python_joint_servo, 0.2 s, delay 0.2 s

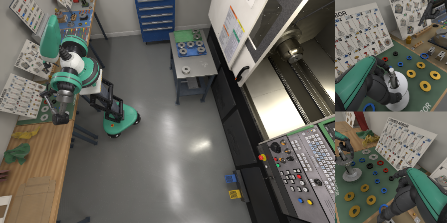R joints 20 46 -6 83 89 -82 -24, 458 -303 196, -29 42 -86, 83 56 0, 72, tips 15 -12 123, 15 105 124, 6 44 75, -10 40 66, -21 39 60. L joints 34 42 -60 113 45 -48 50, 399 -13 152, -19 -46 -87, -93 36 1, 39, tips 15 -9 125, 15 -81 126, 6 -45 63, -10 -43 56, -22 -42 51. Torso joints 427. Base. Camera -684 943 1361, -4 -43 -90, -99 13 -2
right.servo_j([0.348, 0.798, -0.110, 1.445, 1.555, -1.437, -0.413])
right.gripper.move(0.072)
right.move_thumb(0.015, -0.012, 0.123)
right.move_index(0.015, 0.105, 0.124)
right.move_middle(0.006, 0.044, 0.075)
right.move_ring(-0.010, 0.040, 0.066)
right.move_little(-0.021, 0.039, 0.060)
left.servo_j([0.589, 0.729, -1.046, 1.975, 0.788, -0.832, 0.864])
left.gripper.move(0.039)
left.move_thumb(0.015, -0.009, 0.125)
left.move_index(0.015, -0.081, 0.126)
left.move_middle(0.006, -0.045, 0.063)
left.move_ring(-0.010, -0.043, 0.056)
left.move_little(-0.022, -0.042, 0.051)
torso.move(0.427)
base.move(0.000, 0.000, 0.000)

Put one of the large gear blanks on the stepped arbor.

right.servo_j([0.348, 0.799, -0.109, 1.446, 1.555, -1.438, -0.411])
right.move_index(0.016, 0.106, 0.124)
right.move_middle(0.006, 0.043, 0.074)
left.servo_j([0.598, 0.735, -1.072, 1.962, 0.783, -0.806, 0.872])
left.gripper.move(0.023)
left.move_thumb(0.016, -0.030, 0.123)
left.move_index(0.017, -0.061, 0.122)
left.move_little(-0.021, -0.042, 0.051)
